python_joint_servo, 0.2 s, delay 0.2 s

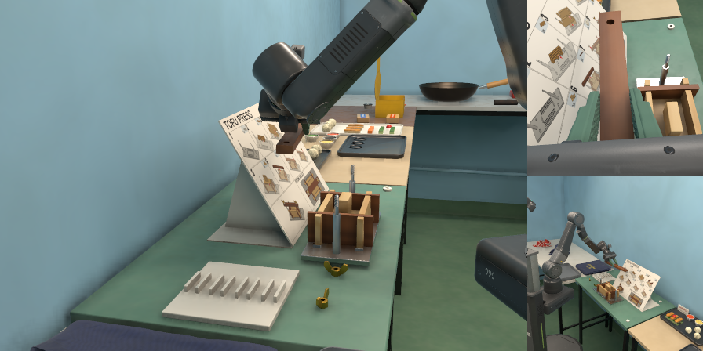R joints 19 37 98 -63 68 -46, 438 -354 248, -30 -77 -56, -92 39 -4, 29. Torso joints 491. Base. Camera 698 679 438, -17 -95 -26, -98 19 -3
arm.servo_j([0.325, 0.650, 1.715, -1.106, 1.192, -0.798])
arm.gripper.move(0.029)
torso.move(0.491)
base.move(0.000, 0.000, 0.000)

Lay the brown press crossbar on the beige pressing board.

arm.servo_j([0.400, 0.649, 1.925, -1.165, 1.074, -0.642])
arm.gripper.move(0.001)
